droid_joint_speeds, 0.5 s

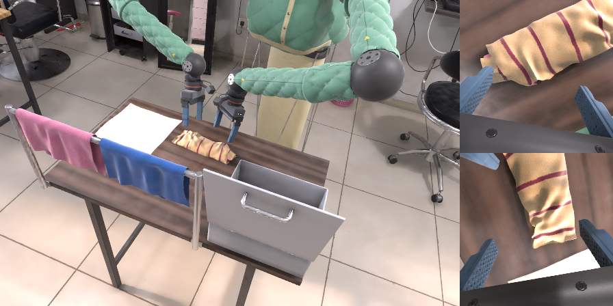R joints 72 46 -110 128 38 -60 -5, 550 -82 833, 28 25 -93, 93 18 33, 100. L joints 87 29 -128 129 42 -68 91, 527 53 837, 30 -2 -95, -40 -91 -11, 100. Torso joints 780. Camera 1330 587 1653, -62 -38 -69, -60 80 10

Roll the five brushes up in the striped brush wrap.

[0.10, -0.10, 0.01, -0.12, 0.49, 0.03, -0.21, 0.09, 0.00, 0.15, 0.05, -0.04, 0.14, 0.30, -0.88, 0.09, -0.001]
